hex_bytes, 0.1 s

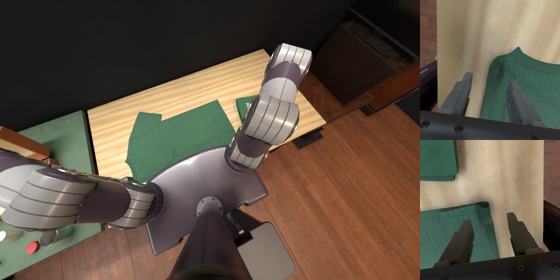R 186 762 282, 0 100 1, 42 1 -91, 53. L -372 763 19, -1 100 0, -42 -1 91, 54. Base. Camera 834, 0 93 36, 100 0 0

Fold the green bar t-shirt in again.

80477A7778008008006FB7FA88F7748008008006C2800800800
